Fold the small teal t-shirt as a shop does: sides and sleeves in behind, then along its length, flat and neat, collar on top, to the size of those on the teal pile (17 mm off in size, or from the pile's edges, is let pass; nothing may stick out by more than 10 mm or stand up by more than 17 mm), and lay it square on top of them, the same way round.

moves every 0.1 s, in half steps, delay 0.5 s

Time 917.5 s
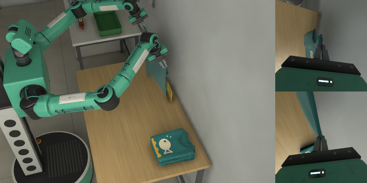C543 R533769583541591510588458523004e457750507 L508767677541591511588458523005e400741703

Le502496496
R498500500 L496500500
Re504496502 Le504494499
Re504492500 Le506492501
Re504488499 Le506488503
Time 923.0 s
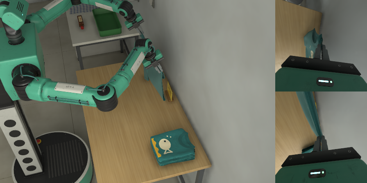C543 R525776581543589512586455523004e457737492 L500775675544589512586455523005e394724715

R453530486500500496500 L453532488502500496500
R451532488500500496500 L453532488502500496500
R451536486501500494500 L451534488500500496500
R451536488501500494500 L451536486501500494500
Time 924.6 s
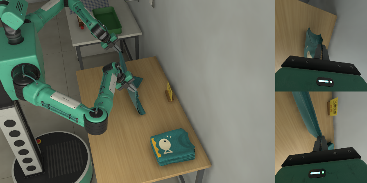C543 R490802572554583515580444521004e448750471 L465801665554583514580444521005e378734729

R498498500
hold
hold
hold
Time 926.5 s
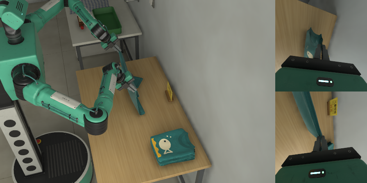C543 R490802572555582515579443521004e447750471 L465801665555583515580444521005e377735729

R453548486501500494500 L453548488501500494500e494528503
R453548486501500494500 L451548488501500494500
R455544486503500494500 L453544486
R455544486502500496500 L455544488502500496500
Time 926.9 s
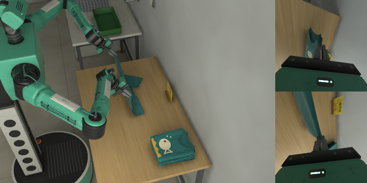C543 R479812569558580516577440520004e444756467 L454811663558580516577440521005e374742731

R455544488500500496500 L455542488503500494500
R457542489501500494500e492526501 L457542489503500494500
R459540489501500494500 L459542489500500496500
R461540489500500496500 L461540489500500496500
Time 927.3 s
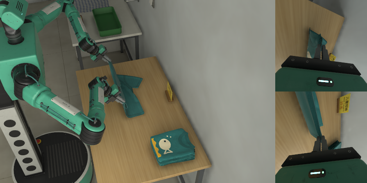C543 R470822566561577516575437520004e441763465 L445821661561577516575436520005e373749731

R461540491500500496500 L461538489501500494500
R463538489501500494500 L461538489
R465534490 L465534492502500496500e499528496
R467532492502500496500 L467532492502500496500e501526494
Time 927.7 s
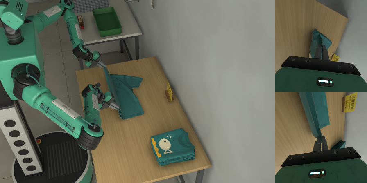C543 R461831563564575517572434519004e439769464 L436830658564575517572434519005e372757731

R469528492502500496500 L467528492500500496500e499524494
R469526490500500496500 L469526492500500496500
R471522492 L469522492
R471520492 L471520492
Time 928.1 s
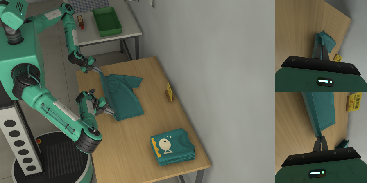C543 R453840561567572518570431519004e436775464 L428839656566573518570432519004e370764730

R473516493 L473516493
R475514493 L475514493
R476512495 L478512495
R480510496 L480510496
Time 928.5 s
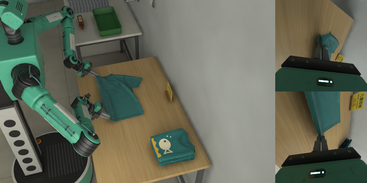C543 R447846560568571518568429518004e434780464 L422845655568571518568429518004e370769729

R488506497 L488506497
hold
hold
L498498500
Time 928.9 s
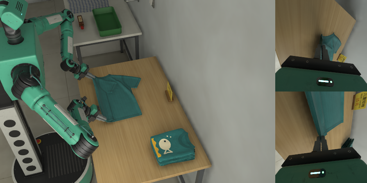C543 R442849558568571518568429518004e432784464 L416848653568571518568429518004e368773728

hold
hold
hold
R498496500500500500512 L498498500500500500511
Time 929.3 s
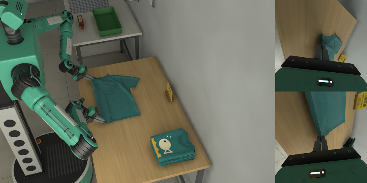C543 R440851558568571518568429518004e431784464 L415849653568571518568429518004e368774728

R498494500500500500524 L498496500500500500524
R496494498e504494502 L496494500
R492494497500500500505e504494502 L492492499500500500503
R486494496500500502500 L486494496
R480494496500500504500 L481494494500500504500
R475494493499500506500 L475492493499500506500
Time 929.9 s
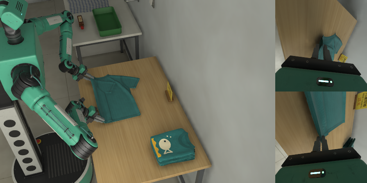C543 R440850558568571518568429518027e431784464 L414849653568571518568430518029e368774728

R473492493497500508500 L473490493497500508500
R473488493497500512500 L473490493496500514500e501486504
R474482495496500518500 L475484493496500518500e507476507
R480474496493500523500 L482474496495500522500
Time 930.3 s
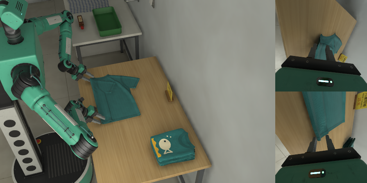C543 R438849557567572518569430518032e431783463 L412848652567572518569430519032e367774728

R488466497493500525500 L488466497493500525500
R496458500493500527500 L498456498493500527500
R502454500493500525500 L502456500493500527500
R502470500496500516500 L502470500
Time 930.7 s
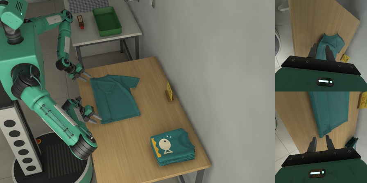C543 R432847556561578516575437520032e431782462 L407846651561578516575437520032e367771729

R500488500 L500488500497500506500
hold
R498498500500500500500
R498500500
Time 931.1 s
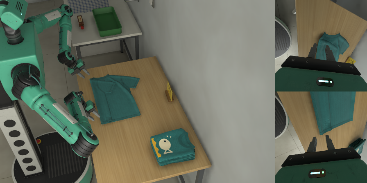C543 R431839555545589512586453523032e435775462 L406838651545589512586454523032e368762732

hold
hold
R498500500
hold
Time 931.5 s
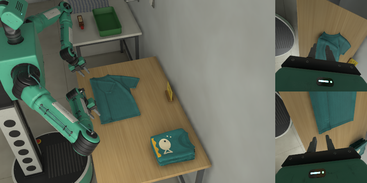C543 R432837556542590511587456523032e435773462 L406837651542590511587456523032e367760732

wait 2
R510498503500500502500e508488503 L512498499500500502500
R519496506499500506500 L528498499499500506500
R531494508497500508500 L542498501499500508500
R537494511497500510500 L550498502497500510500
R541494511497500512500 L558496503497500510500e527476491
R547494514499500512500 L564496502497500512500e534474488
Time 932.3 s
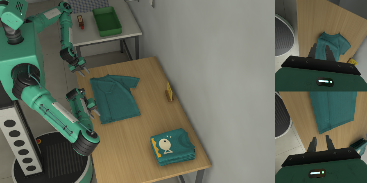C543 R432838556542590511587456523032e435773462 L406837651542590511587456523032e368760732

R552494517498500514500 L572496501497500512500e538478483
R556496517496500514500 L578496502496500514500e541478481
R560496517496500516500 L582498502496500516500e545482475
R562496518496500516500 L588496503496500516500e548484472
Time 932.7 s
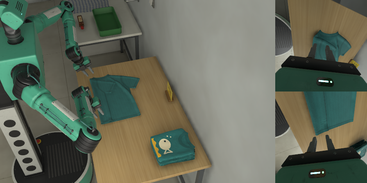C543 R439837558537593509590462524032e438769463 L416836651536593510589462524032e373756730

R564496518496500516500 L588498503496500516500e551490466
R564498520496500518500 L592498503496500516500e551494464
R568500520496500516500 L594500504494500515500e554498458
R568502520496500514500 L595502502494500513500
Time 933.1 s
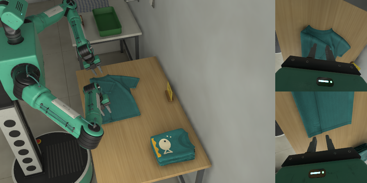C543 R450837561527596507593472524032e442765467 L432836651527596508593472525032e381751726

R572506521497500512500 L598504502497500512500
R572512521499500510497 L601510500499500510500
R566522520499500508497 L599518500499500508500
R558524517499500508500e518510549 L587522501499500508500
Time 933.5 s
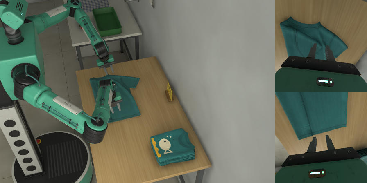C543 R464836565514599504596485525032e446763473 L451836652515599505595484525032e392750719

R547524514497500508500e516508546 L570524503499500506500
R537524511497500506500e511510538 L556526505498500504500
R525528509 L539528507500500504500
R517530506500500500500 L526530505
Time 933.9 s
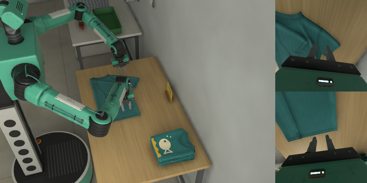C543 R480839569506600502597494525029e451764482 L473838652506600502597494525032e403753707

R510530503 L516532504500500500500
R506526501500500500500 L507534505
R502516500 L504520502
hold
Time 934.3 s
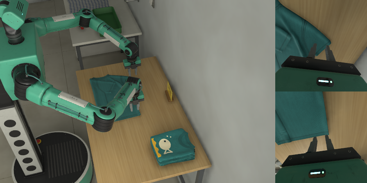C543 R490845572500600500597500525029e453766490 L487844653501600500597499526032e411758697

hold
L496498500
hold
hold
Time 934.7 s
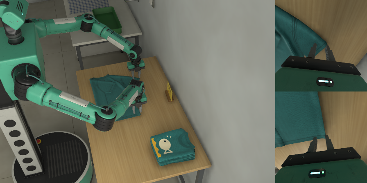C543 R492851573500600500597500525029e453769492 L491851653500600500597500525032e412763693

R498496502
hold
hold
hold
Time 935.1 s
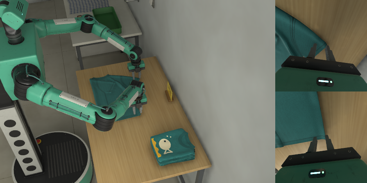C543 R492851573500600500597500525029e453769492 L491851653500600500597500525032e412763693

R498508500 L498504500
R498516500 L498510500
R498518500 L498512500e508504487
R498514500 L498510500e505504489
R498510500 L498506500
R498506500 L496506501
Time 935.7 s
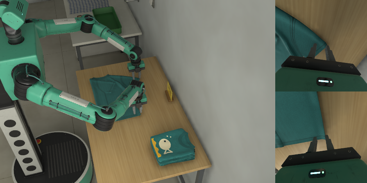C543 R492852573500600500597500525029e453769492 L491851653500600500597500525032e412763693

R498504500 L498504502500500500497
R498504500 L498504500
L498504500
hold
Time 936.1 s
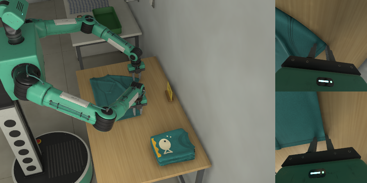C543 R492855573500600500597500525029e453771493 L491854653500600500597500525032e412764692

hold
hold
hold
R498504500500500500495 L498504500500500500495
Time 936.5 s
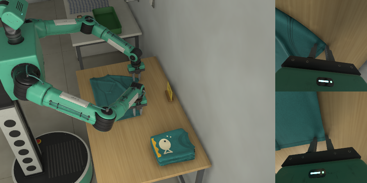C543 R492855573500600500597500525029e453771493 L491854653500600500597500526029e413764691

hold
R496504500
hold
R498504500500500500495 L496504500500500500495
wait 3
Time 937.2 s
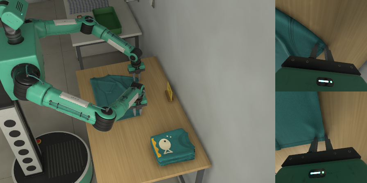C543 R492855573500600500597500526024e453771493 L491854653500600500597500526024e413764691

R498504500500500498494 L496504500500500500495
hold
R496504498 L496504501
hold
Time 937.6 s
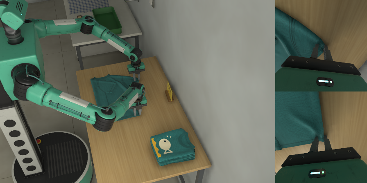C543 R492856573500600500597501526020e453771494 L491854653500600500597500526019e412764691

R498504498500500500495 L496504500500500500494
hold
R498504500 L496504501
hold
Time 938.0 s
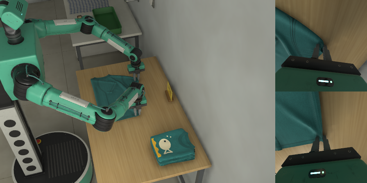C543 R492855573500600500597500526014e453771493 L491854653500600500597500526014e412764691

R496504500500500500495 L496504500502500500495
hold
hold
hold
hold
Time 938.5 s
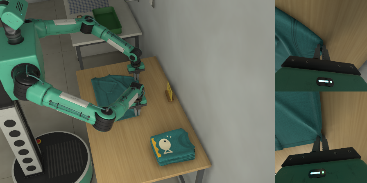C543 R492855573500600500597500526009e453771493 L491854653500600500597500526007e412764692

R496504498500500500490 L494504499
hold
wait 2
R496496498 L496492501
R496490498 L494480501
